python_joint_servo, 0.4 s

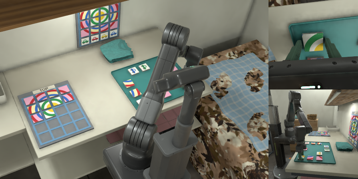R joints 52 54 76 0 50 -52, 357 -484 21, 0 0 -100, 1 100 0, 58. Torso joints 419. Base. Camera -678 526 1473, 57 -37 -74, -47 -88 7
arm.servo_j([0.906, 0.939, 1.323, 0.005, 0.879, -0.899])
arm.gripper.move(0.058)
torso.move(0.419)
base.move(0.000, 0.000, 0.000)

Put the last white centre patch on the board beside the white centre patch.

arm.servo_j([0.906, 0.939, 1.323, 0.005, 0.881, -0.891])
arm.gripper.move(0.055)
